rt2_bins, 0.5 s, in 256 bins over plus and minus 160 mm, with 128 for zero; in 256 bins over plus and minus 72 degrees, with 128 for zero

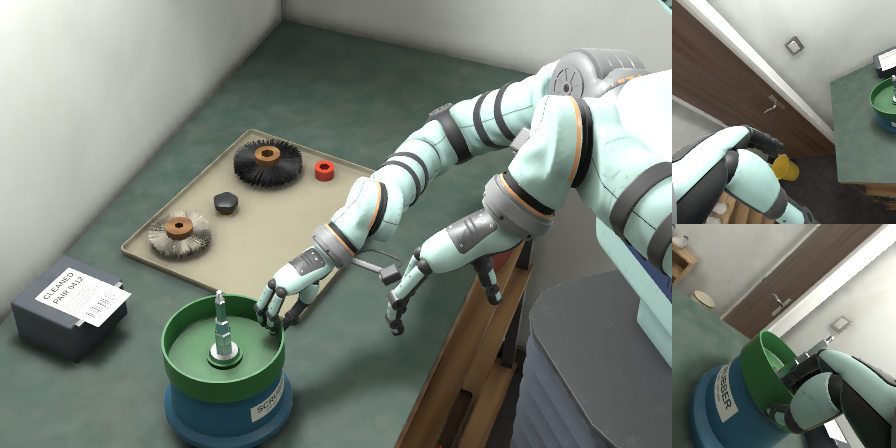R 488 -202 116, 37 7 -93, 89 25 37, 4, tips 13 31 103, 18 47 104, 3 47 105. L 407 136 445, 0 0 -100, -100 0 0, 81, tips 13 10 103, 18 -89 104, 3 -90 105. Base. Camera 721 784 1147, -23 -73 -64, -95 30 0

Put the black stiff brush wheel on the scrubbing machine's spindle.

0 123 105 181 129 131 121 79 128 111 129 128 145 129 128 146 128 128 128 128 128 128 128 0 128 128 128 128 128 128 128 128 128 128 128 128
